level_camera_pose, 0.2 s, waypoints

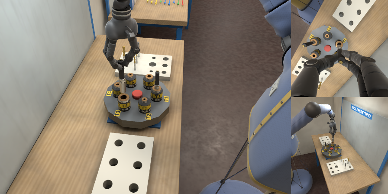R -88 504 707, -6 100 -2, -91 -6 -42, 7, tips 0 -14 176, 15 15 178, -15 15 178. Base. Camera 805, 0 70 72, 100 0 0
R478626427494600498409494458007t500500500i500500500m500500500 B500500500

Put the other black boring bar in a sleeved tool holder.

R478629425494600497410493458000t500521490i500484493m500483493
